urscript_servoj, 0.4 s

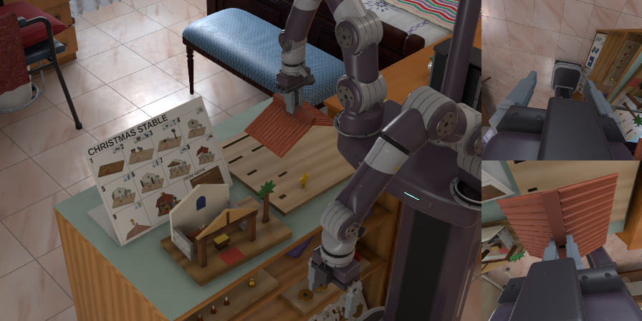R joints 95 11 24 124 -2 25 0, 35 -450 276, -1 8 -100, -100 5 2, 20. L joints -6 42 0 94 0 44 6, 509 143 294, 0 0 -100, 0 -100 0, 94. Torso joints 829. Base. Camera 1380 829 1523, -52 -59 -62, -75 66 0
servoj([1.6523, 0.1923, 0.4115, 2.1709, -0.0434, 0.4447, 0.0082]) # right
rq_move(201) # right
servoj([-0.0982, 0.7266, -0.0004, 1.6420, -0.0008, 0.7726, 0.0985]) # left
rq_move(0) # left
set_torso([0.829])
set_base([0.000, 0.000, 0.0000])

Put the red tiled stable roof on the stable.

servoj([1.2774, 0.1924, 0.3980, 2.1500, 0.0491, 0.4787, 0.3066]) # right
rq_move(254) # right
servoj([-0.0973, 0.7273, -0.0005, 1.6412, 0.0007, 0.7737, 0.0966]) # left
